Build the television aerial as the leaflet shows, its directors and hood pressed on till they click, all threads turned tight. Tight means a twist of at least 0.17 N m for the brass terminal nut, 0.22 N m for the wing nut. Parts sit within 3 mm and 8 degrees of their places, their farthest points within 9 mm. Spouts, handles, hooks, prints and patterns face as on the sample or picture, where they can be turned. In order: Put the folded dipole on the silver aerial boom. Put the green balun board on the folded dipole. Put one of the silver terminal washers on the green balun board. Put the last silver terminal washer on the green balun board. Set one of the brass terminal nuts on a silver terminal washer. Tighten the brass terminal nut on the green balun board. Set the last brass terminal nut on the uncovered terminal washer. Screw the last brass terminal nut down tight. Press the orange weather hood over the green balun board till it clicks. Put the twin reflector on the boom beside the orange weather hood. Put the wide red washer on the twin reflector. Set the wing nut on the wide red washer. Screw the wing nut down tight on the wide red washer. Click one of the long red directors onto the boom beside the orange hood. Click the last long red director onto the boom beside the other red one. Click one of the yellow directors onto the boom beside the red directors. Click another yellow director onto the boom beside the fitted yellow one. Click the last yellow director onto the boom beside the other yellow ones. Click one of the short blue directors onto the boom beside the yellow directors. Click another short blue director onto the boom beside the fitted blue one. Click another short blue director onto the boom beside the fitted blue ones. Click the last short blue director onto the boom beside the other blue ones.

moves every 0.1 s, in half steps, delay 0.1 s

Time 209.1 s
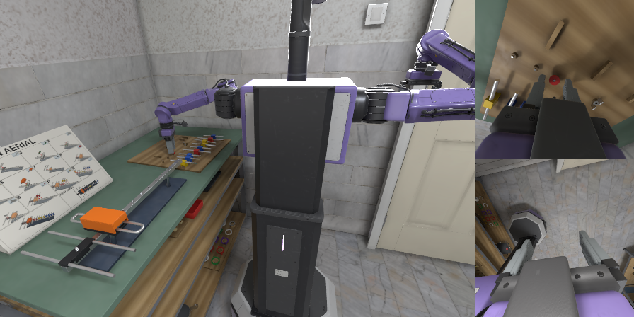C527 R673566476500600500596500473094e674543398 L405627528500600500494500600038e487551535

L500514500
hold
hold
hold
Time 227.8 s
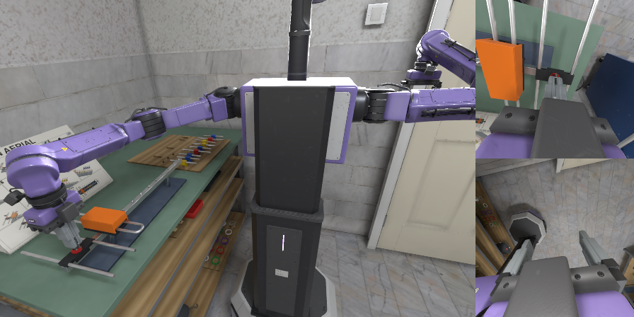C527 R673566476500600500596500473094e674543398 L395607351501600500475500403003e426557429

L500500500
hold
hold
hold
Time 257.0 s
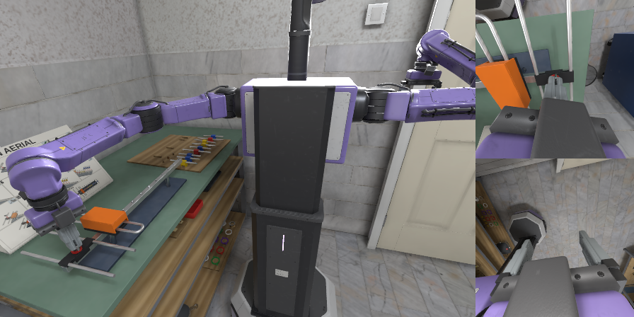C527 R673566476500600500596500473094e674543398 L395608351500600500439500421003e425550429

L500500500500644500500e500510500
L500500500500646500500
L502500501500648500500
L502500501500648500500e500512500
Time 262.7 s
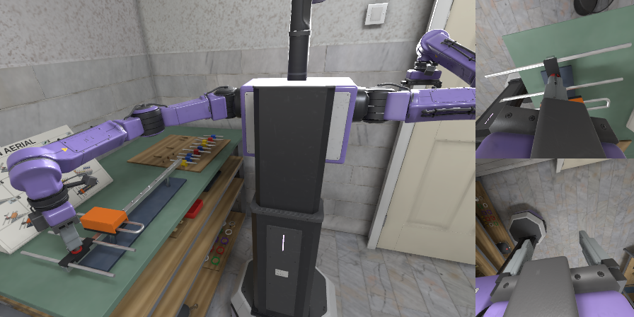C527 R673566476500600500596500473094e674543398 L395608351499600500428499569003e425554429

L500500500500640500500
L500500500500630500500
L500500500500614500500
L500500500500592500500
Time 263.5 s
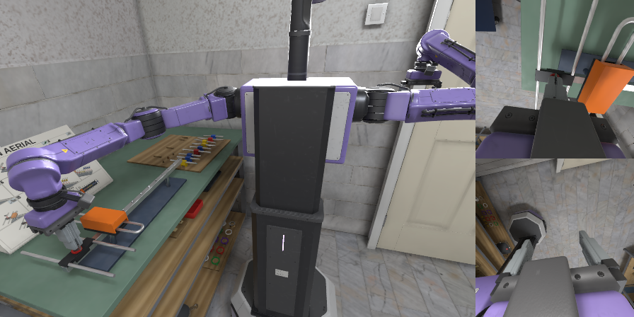C527 R673566476500600500596500473094e674543398 L395608351500600501530499596003e426556428

hold
hold
hold
hold
L500500500500502500521
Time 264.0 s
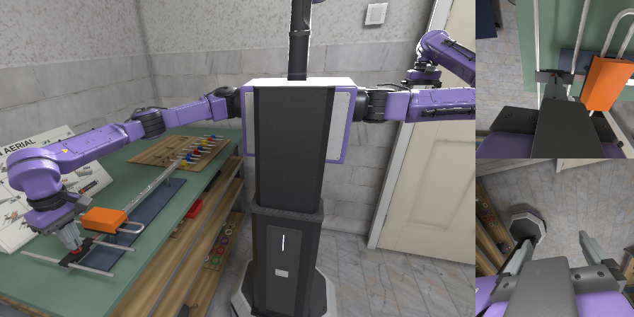C527 R673566476500600500596500473094e674543398 L395608351500600501536500593003e426556428

hold
hold
hold
hold
hold
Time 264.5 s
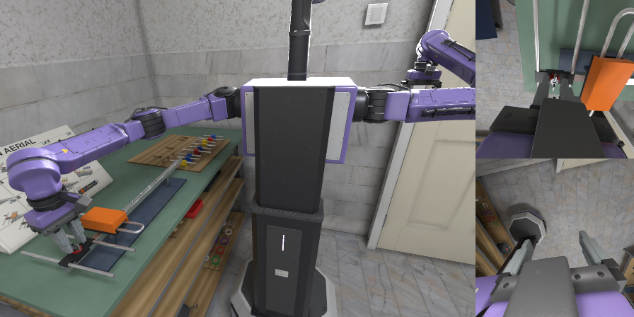C527 R673566476500600500596500473094e674543398 L395608351500600501536499593024e426556428

L498482504
L496462514500500500508
L493442550
L495434590e460484598
L502442637
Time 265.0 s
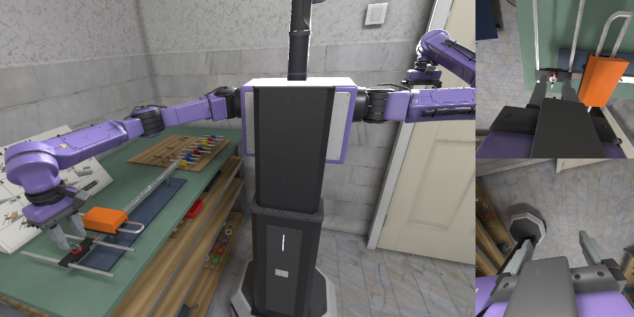C527 R673566475500600500596500473094e674543398 L394604352500600501536500593032e425554431

L510456667
L521474687500500500500
L530488696
L539498697
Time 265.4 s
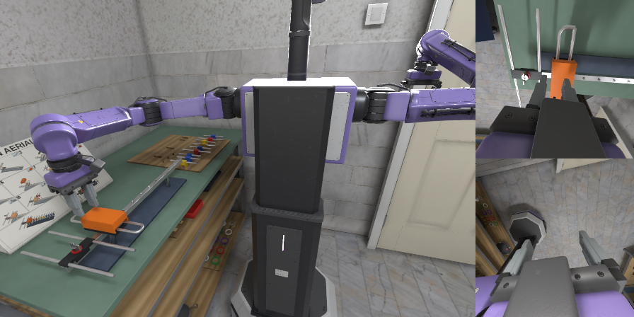C527 R672566476500600500596500473094e674543398 L395596375499600500536501593032e417552455

L542504699
L545510698e561460692
L547516697502498496500e582458684
L548520695e603460676
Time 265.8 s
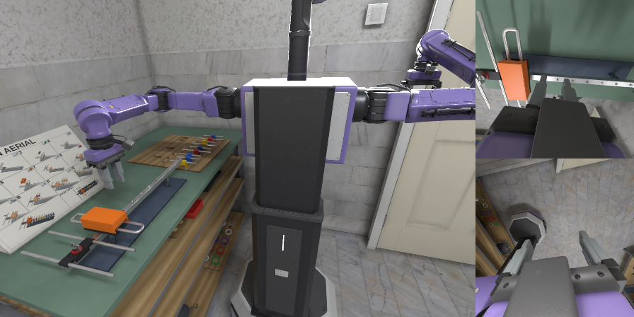C527 R673566476500600500596500473094e674543398 L400596405499600499536501593032e421547486

L551522694e623468665
L552524692e640476651
L553524690e660478638
L554526691e675482618
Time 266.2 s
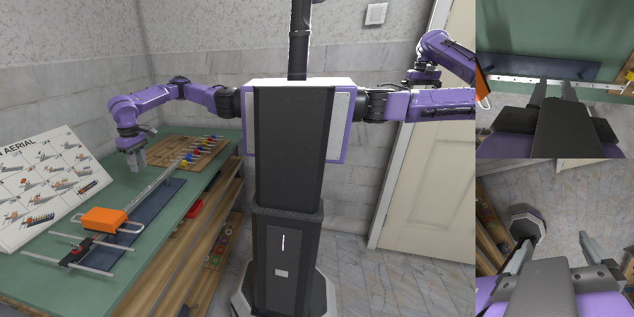C527 R673566476500600500596500473094e674543398 L407599435499600499535501594032e438542513

L555528689501498498500e689484601
L555528689e696484577
L558530688e696482551
L558530688e693484530
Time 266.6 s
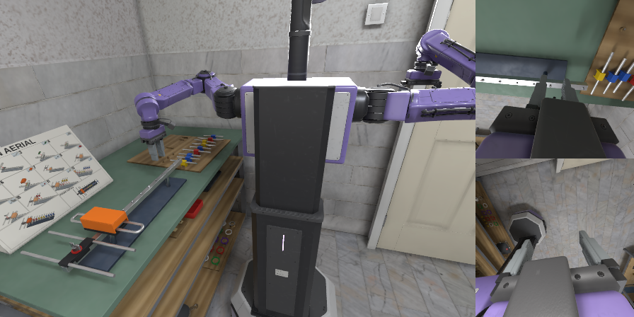C527 R673566476500600500596500473094e674543398 L415603464500600499535501594032e466539530

L558532688e682484510
L560532689502498501500e668488492
L562532688e650488480
L564532689e635490473
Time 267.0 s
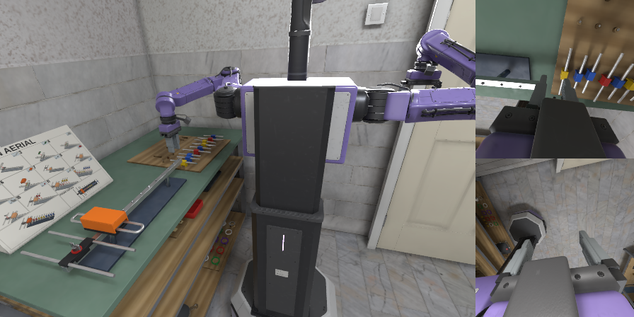C527 R673566476500600500596500473094e674543398 L423608492500600499534501594032e494538534

L567532688e608492470
L569532689e590498470
L571534688e569500474
L574534687e554504478
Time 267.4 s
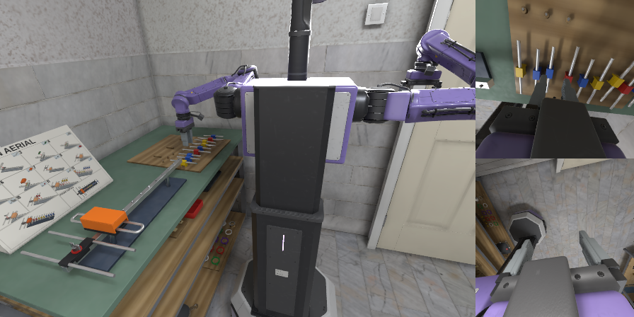C527 R673566476500600500596500473094e674543398 L433613521500600499534501594032e513537530

L577532684503498499500e538508484
L579528671e529512489
L576524653e521512492
L564518621e513510495
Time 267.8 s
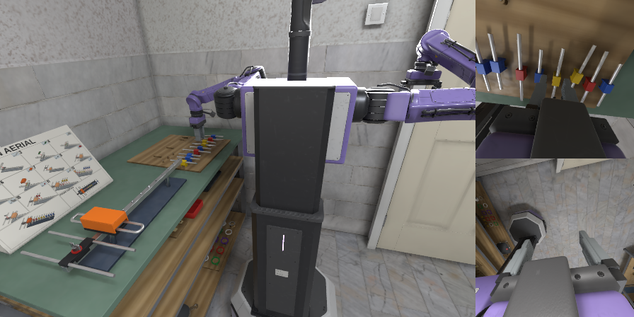C527 R673566476500600500596500473094e674543398 L444618548500600499533501594032e521538527

L550512588e508508497
L532506556
hold
hold
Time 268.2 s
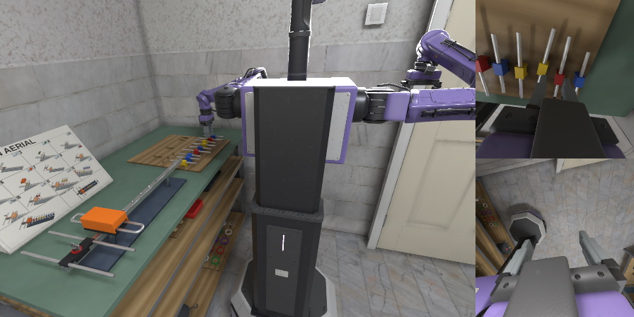C527 R673566476500600500596500473094e674543398 L452621564500600499533501594032e522540527

hold
hold
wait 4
L500508500
L498518499
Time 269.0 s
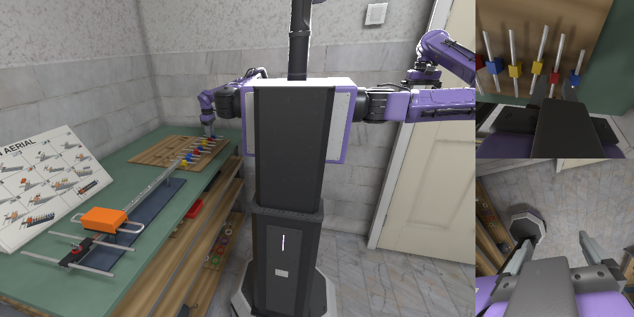C527 R673566476500600500596500473094e674543398 L453621566500600500533500594032e523540527

L498528499
L498532499
L500532500
L500526500
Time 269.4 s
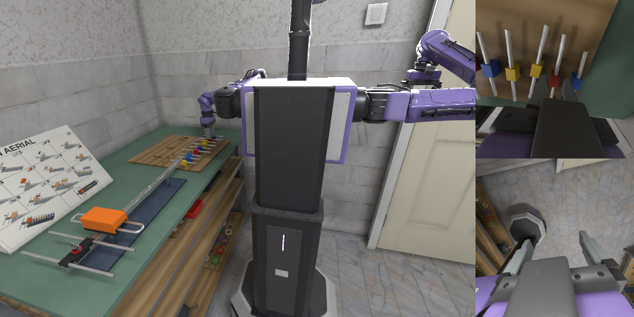C527 R673566476500600500596500473094e674543398 L453625566500600500533500594032e522541527

L500518500
L500512500
hold
hold
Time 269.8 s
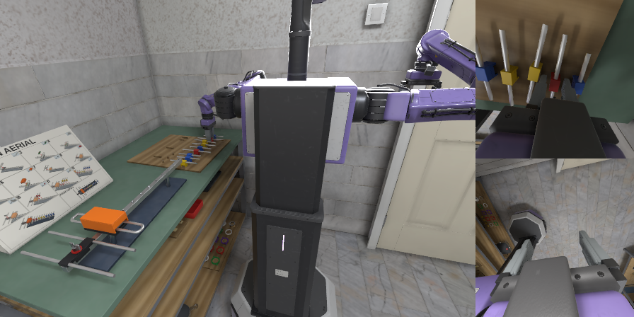C527 R673566476500600500596500473094e674543398 L453628566500600500533500594032e521543528

hold
L500500500500500500468
hold
hold
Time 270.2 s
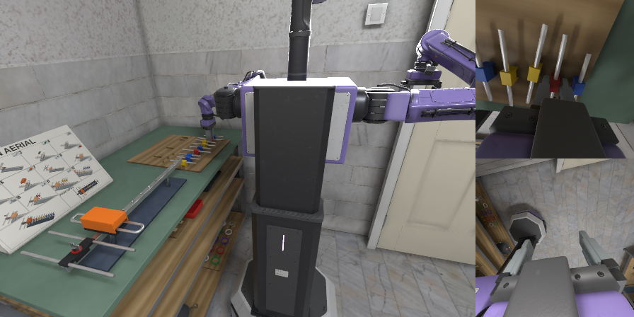C527 R673566476500600500596500473094e674543398 L453628566500600500533500594017e521543528

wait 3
L496478498e506492496
L492452494e504480495
L475416473e503460493
L459392449e497444492
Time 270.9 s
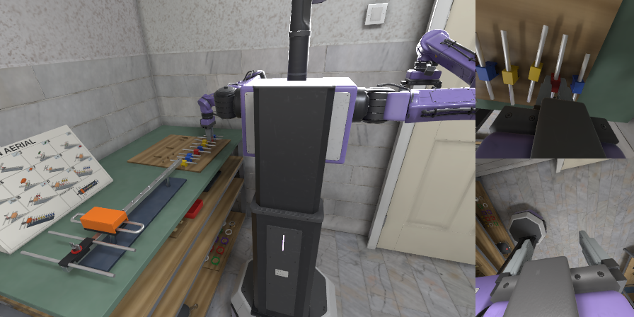C527 R673566476500600500596500473094e674543398 L452626565500600500533500594017e522542527

L441384412e493438490
L432388384500498500500e489440491
L429406356e485450493
L429422341e477458498
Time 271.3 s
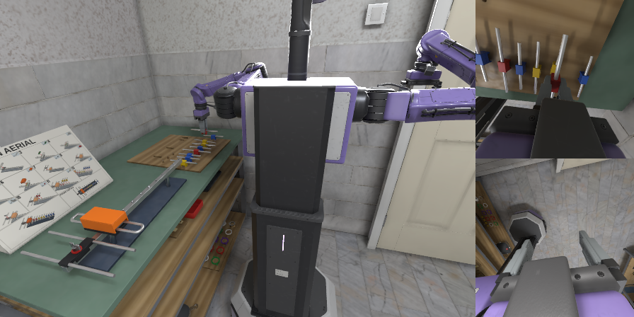C527 R673566476500600500596500473094e674543398 L445609555500600501533500594017e521533526

L432438329498498499500e469468506
L435450324e455476513
L436462320497496501500e442482518
L438470316e422488522
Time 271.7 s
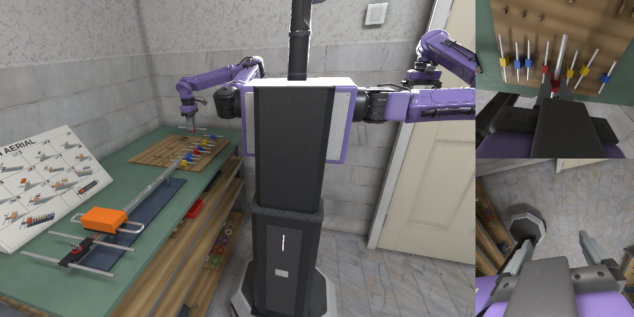C527 R673566476500600500596500473094e674543398 L434598530500600501532499595017e517527526

L439478313497496501500e401494526
L442484312e379498525
L445490311e359502520
L447494312497498501500e340506509
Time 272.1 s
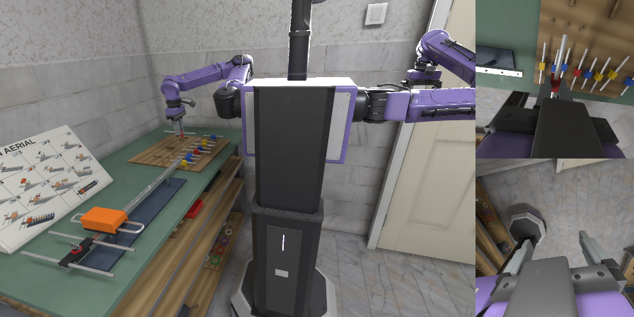C527 R673566476500600500596500473094e674543398 L425594502500600501530499595017e503525530

L447498310497496501500e324510496
L450502309e313514477
L451508307e305518456
L454512306497498501500e304524434
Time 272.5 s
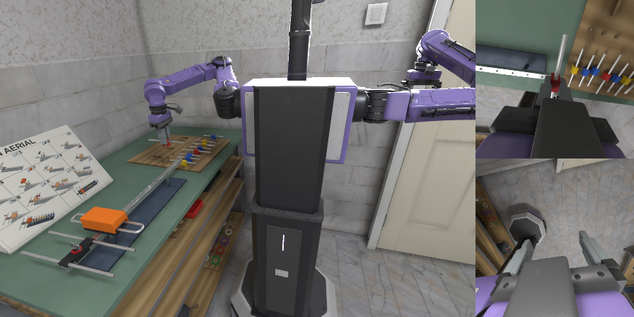C527 R673566476500600500596500473094e674543398 L417593474500600501529499596017e477525530

L455516307497498501500e310526410
L458520306497496501500e321534391
L462524305e335542373
L467530305e351554358
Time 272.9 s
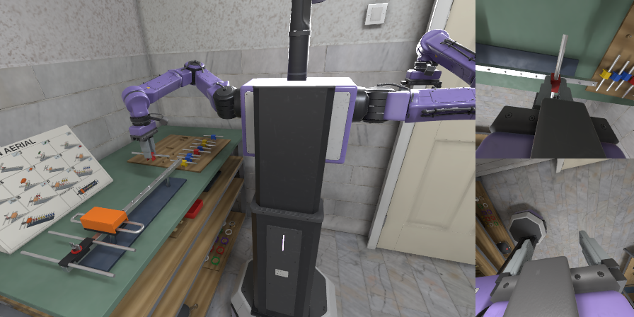C527 R673566476500600500596500473094e674543398 L410595445500600501528499596017e448529518

L471536305497498501500
L475542307
L485548320
L492550338
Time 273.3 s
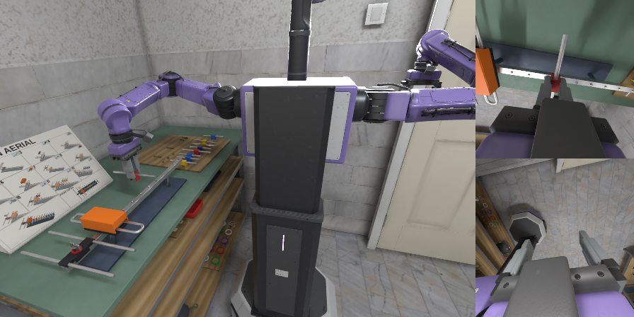C527 R673566476500600500596500473094e674543398 L406600415500600501526499596017e426537496

L498544374
L502536409
L502522446
L502512472
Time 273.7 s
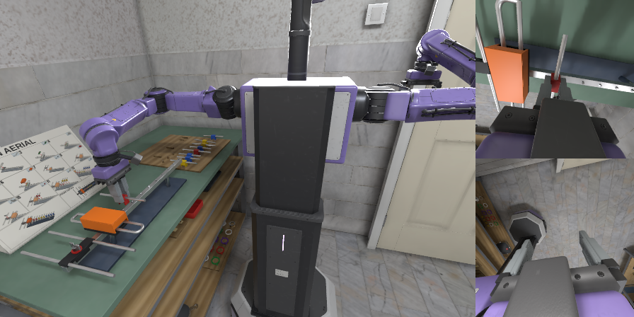C527 R673566475500600500596500473094e674543398 L405607394500600501526499596017e418549476

hold
hold
hold
hold
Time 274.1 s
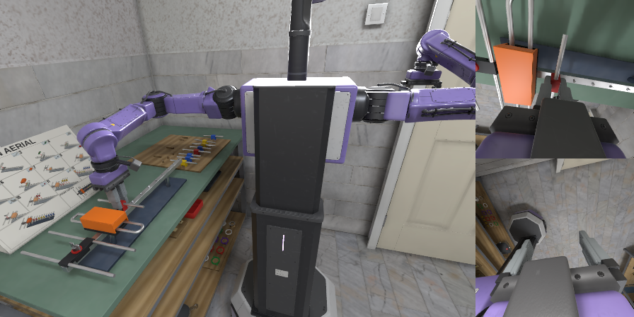C527 R673566476500600500596500473094e674543398 L405609390500600500526500596017e418551473

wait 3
L500502500500498500500
L500504500
L502508501
L502510501
L502514501
